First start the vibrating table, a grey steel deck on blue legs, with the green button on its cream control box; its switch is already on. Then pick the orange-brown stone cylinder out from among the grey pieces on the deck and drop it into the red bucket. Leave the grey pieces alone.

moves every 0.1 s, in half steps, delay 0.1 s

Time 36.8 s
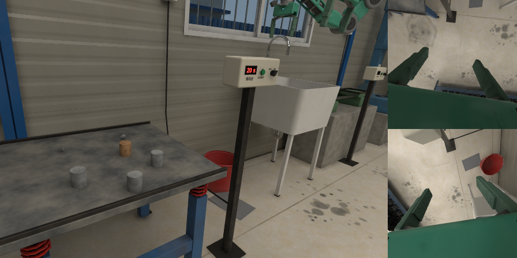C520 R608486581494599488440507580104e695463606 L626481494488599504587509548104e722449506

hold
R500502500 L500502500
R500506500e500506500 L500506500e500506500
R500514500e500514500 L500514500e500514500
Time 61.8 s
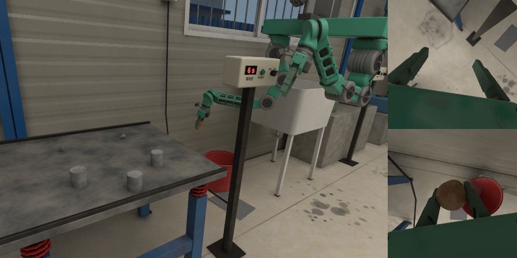C520 R519649683473594520549496587049e627582643 L590542488466593486540527588103e674542538

R574578541502518499500
R576576537500516500500
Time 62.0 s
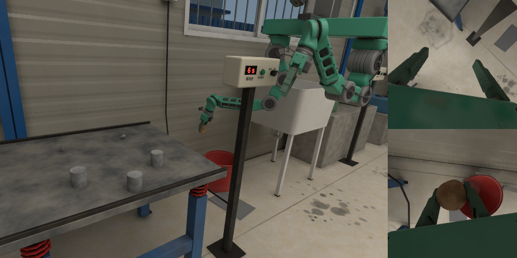C520 R526657688475594522555495584049e630583641 L591542488466593486540527588103e674542538

R580574528500516500500
R585574523500518500500
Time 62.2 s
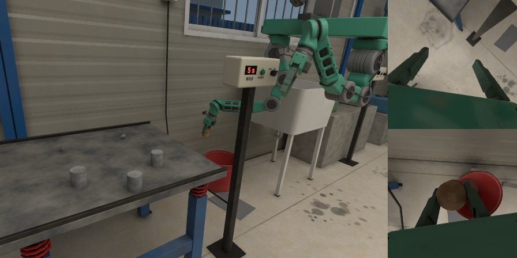C520 R534665691476594523559495580049e634583639 L590542488466593486540527588103e674542538

R588572517501520502500
R589572514501520502500
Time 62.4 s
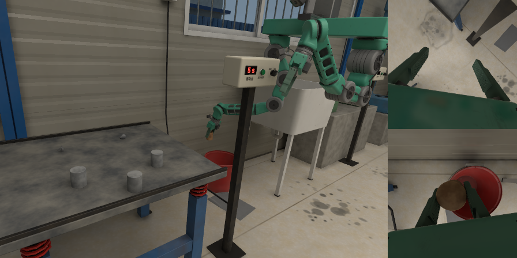C520 R542673693478594525564495576049e638583637 L591542488466593486540527588103e674542538

R582576511501518502500
R571582508500516500500
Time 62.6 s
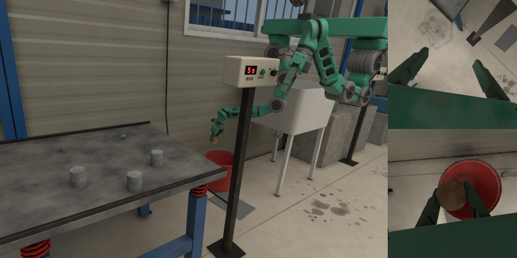C520 R551680695479594526570496572049e640583634 L591542488466593486540527588103e674542538

R557586507500514500500
R543590510503512501500
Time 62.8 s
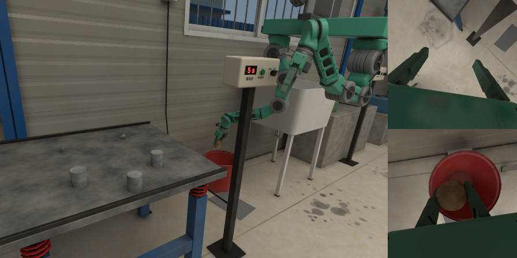C520 R558689695480594527573496568049e640584633 L591542488466593486540527588103e674542538

R531594510503508501500
R521594509502506499500
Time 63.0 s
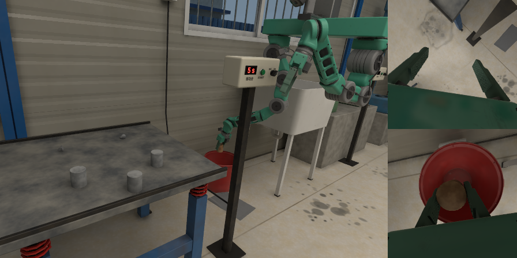C520 R562699696481594529576496565049e637585635 L591542488466593486540527588103e674542538

R510594510
R502592511500502500500
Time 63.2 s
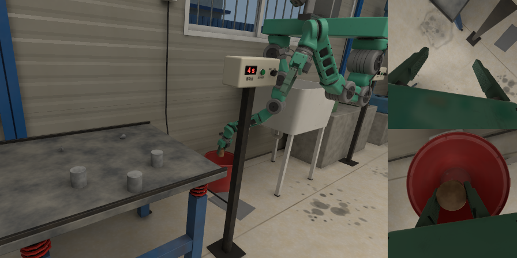C520 R564709697482594529577495563049e632587638 L591542488466593486540527588103e674542538

R495588507
R494580501498500501500
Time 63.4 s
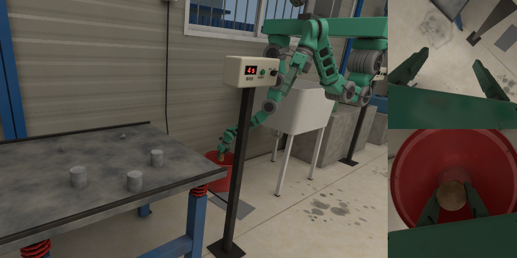C520 R564718698482594529577495563049e624588644 L591542488466593486540527588103e674542538

R495558496497498502500
R497538495
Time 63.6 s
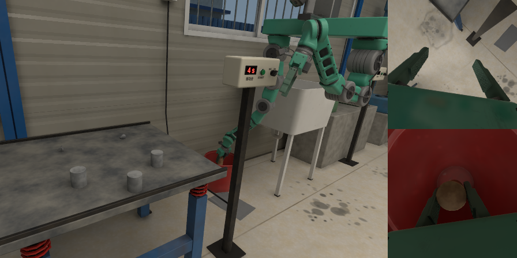C520 R564726698481594529577496563049e617589649 L590542488466593486540527588103e674542538

R501518497498500501500
hold
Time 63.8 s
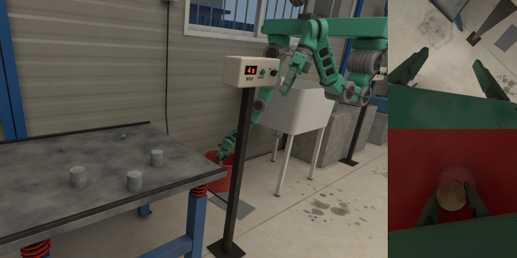C520 R564730698480594528577497564049e614588652 L590542488466593486540527588103e674542538

R500500500
hold
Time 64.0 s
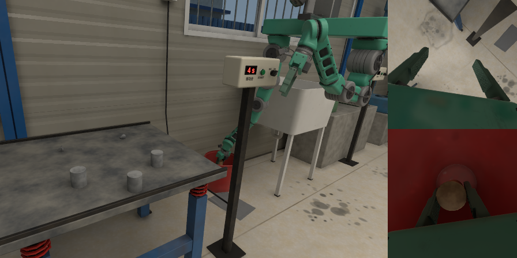C520 R564730698480594528577497563049e614588652 L591542488466593486540527588103e674542538

hold
hold
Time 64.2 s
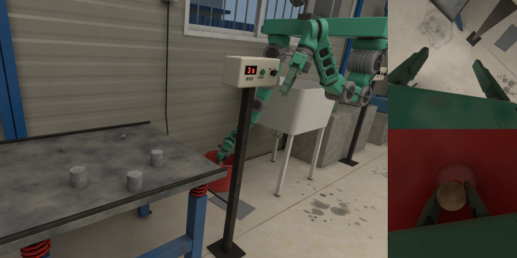C520 R564730698480594528577497564049e613588652 L591542488466593486540527588103e674542538

R498498501500500500540
R500496500500500500540
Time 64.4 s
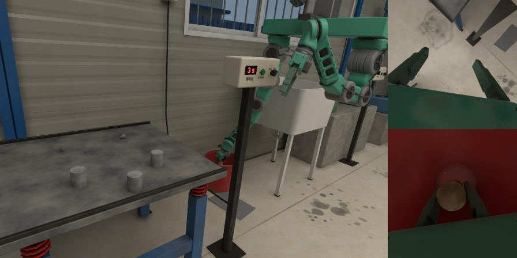C520 R564730698480594528577497564049e613588652 L590542488466593486540527588103e674542538

R500494500500500500540
R500494500500500500540
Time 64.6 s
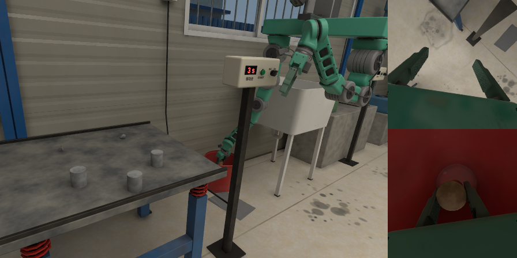C520 R564730698481594528577497563049e614588651 L590542488466593486540527588103e674542538

R501486502502500499540
R504476500502500499540
